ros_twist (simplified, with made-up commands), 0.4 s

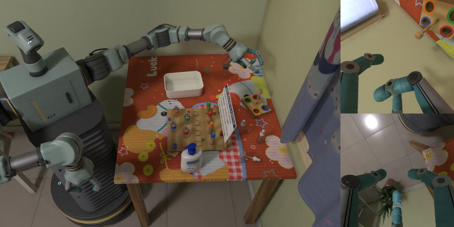R 449 -51 204, 0 0 -100, 0 100 0, 45, tips 0 -31 146, 27 15 146, -27 15 146. L 415 830 240, 78 35 -53, -48 -22 -85, 51, tips 0 -28 102, 31 -18 146, -31 -18 147. Base. Camera 978 -41 1102, -53 36 -77, 59 81 -3

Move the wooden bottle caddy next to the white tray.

right_twist: {linear: {x: 0.000, y: 0.000, z: 0.000}, angular: {x: 0.00, y: 0.00, z: 0.00}}
right_gripper: {position: 0.045}
right_thumb: {thumb_x: 0.000, thumb_y: 0.000, thumb_z: 0.000}
right_index: {index_x: 0.000, index_y: 0.000, index_z: 0.000}
right_middle: {middle_x: 0.000, middle_y: 0.000, middle_z: 0.000}
left_twist: {linear: {x: 0.077, y: 0.023, z: -0.033}, angular: {x: 0.01, y: 0.01, z: 0.09}}
left_gripper: {position: 0.051}
left_thumb: {thumb_x: 0.000, thumb_y: 0.000, thumb_z: 0.000}
left_index: {index_x: 0.000, index_y: 0.000, index_z: 0.000}
left_middle: {middle_x: 0.000, middle_y: 0.000, middle_z: 0.000}
cmd_vel: {linear: {x: 0.000, y: 0.000}, angular: {z: 0.000}}
